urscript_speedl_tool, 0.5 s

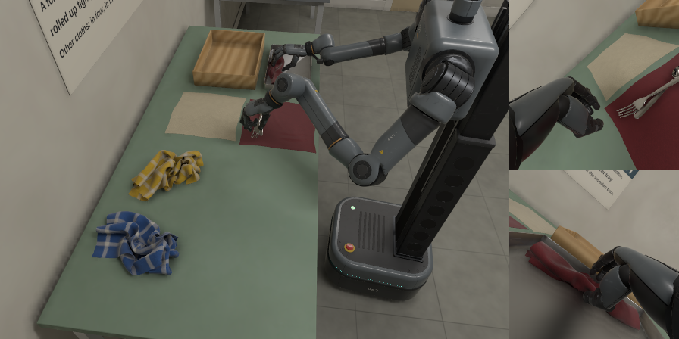R 120 931 1505, -55 83 3, -83 -55 5, 35, tips 18 23 123, 26 75 125, 6 73 125, -15 78 122. L 9 866 1013, -1 100 0, 99 1 -17, 18, tips 17 -29 124, 25 -64 125, 6 -64 125, -13 -40 66. Base. Camera 963, 1 73 68, 100 -1 0

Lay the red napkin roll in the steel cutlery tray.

speedl(in_tool([0.001, 0.006, -0.008, 0.16, 0.00, 0.00]), a=5) # right
rq_move(109) # right
set_thumb([-0.001, -0.011, -0.001]) # right
set_index([0.000, 0.000, 0.000]) # right
set_middle([0.000, 0.004, 0.000]) # right
set_ring([0.000, 0.000, 0.000]) # right
speedl(in_tool([0.000, 0.000, 0.000, 0.00, 0.00, 0.00]), a=5) # left
rq_move(207) # left
set_thumb([0.000, 0.000, 0.000]) # left
set_index([0.000, 0.000, 0.000]) # left
set_middle([0.000, 0.000, 0.000]) # left
set_ring([0.000, 0.000, 0.000]) # left
set_base([0.000, 0.000, 0.000])
